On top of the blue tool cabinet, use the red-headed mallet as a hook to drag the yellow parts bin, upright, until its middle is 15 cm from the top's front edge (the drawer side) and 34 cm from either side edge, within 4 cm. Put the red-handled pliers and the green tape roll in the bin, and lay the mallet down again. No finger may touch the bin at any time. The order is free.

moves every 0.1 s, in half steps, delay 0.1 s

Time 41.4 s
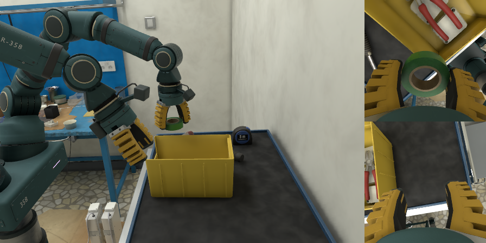C523 R476570387551586495492500400051e376493373 L491582447500600500414500449056e414511474

L514502423
L509502449500498500500
L504502478
hold
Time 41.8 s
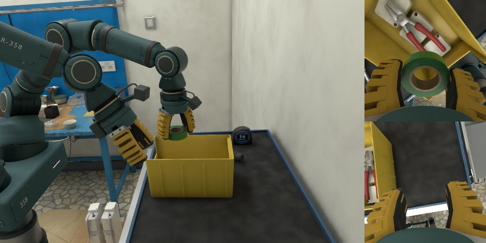C523 R476570387551586496492500400051e376493373 L493582435500600500414500448056e417517467

L500500500499500499500
hold
hold
L500512500
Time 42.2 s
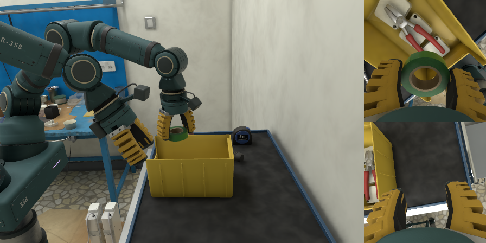C523 R476570387551586496492500400051e376493373 L493582435500600500414500448056e416517467

L501526499
L501550499500502500500
L500568500
L499582499
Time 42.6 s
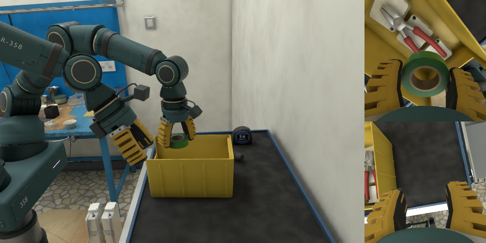C523 R476570387551586496492500400051e376493373 L493592435500600500414500449056e418520466

L499582499e519528497
L500572500
L501554501
L500534500
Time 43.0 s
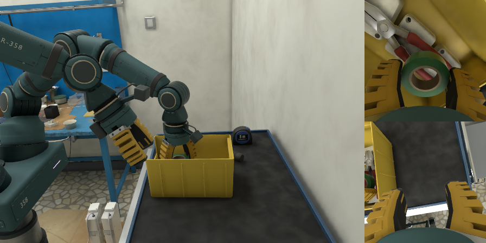C523 R476570387551586496492500400051e376493373 L493607435500600500414500449056e421525465

L499520499500500500510
hold
hold
hold
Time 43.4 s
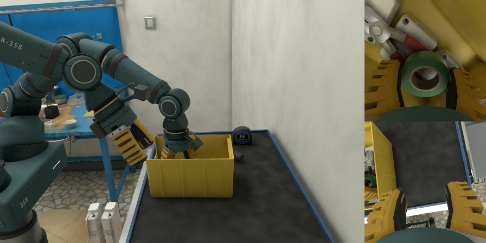C523 R476570387551586496492500400051e376493373 L493610434500600500414500449066e422526464

hold
L500500500
hold
L500492500
L500480500
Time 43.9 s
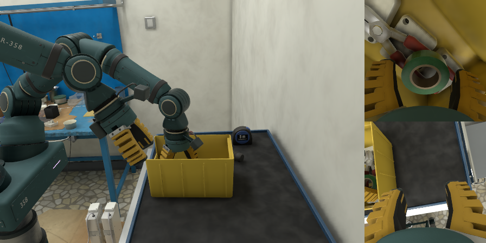C523 R476570387551586496492500400051e376493373 L493609434500600500414500449067e422526464

L500460500
L500442500
L500426500
L499416501
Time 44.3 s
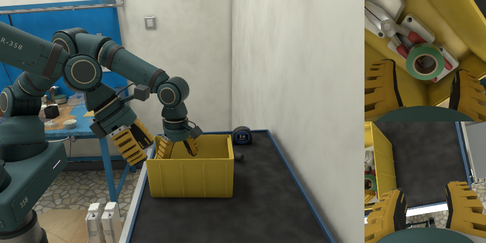C523 R476570387551586496492500400051e376493373 L493598434500600500414500449067e419522466

L492412509
L483418517
L468436534
L456446550
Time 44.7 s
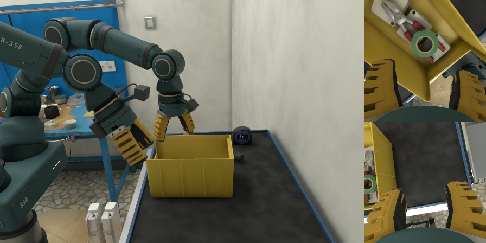C523 R476570387551586496492500400051e376493373 L489581438500600500414500449067e413512470

L444452561
L441460563
L443464562
L450468555
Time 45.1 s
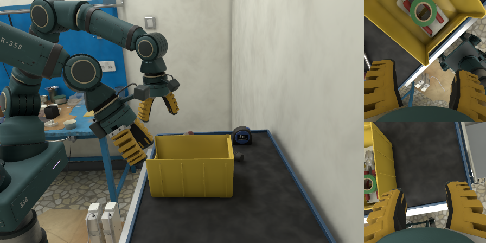C523 R476570387551586496492500400051e376493373 L477571451501600500414500449067e401498481

L462478539
L476486527
L489494512
hold
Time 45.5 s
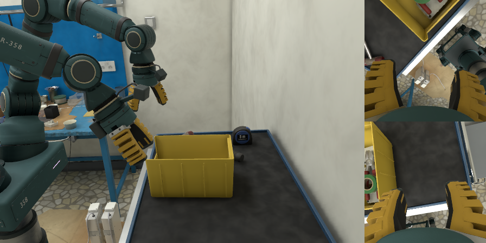C523 R476570387551586496492500400051e376493373 L471568458500600500414500449067e396494486

hold
hold
hold
hold
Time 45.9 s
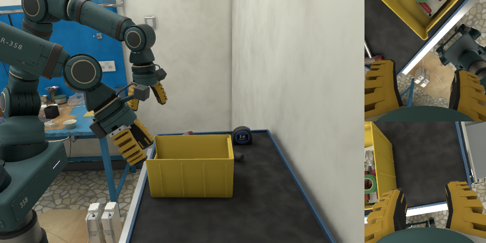C523 R476570387551586496492500400051e376493373 L471568458500600500414500449067e396494486

hold
hold
hold
hold
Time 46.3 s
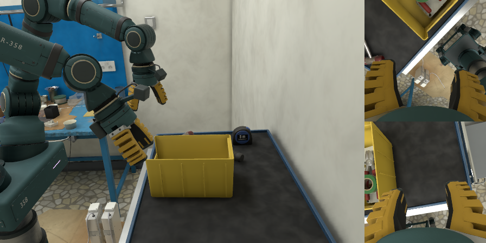C523 R476570387551586496492500400051e376493373 L471568458500600500414500449067e396494486

done
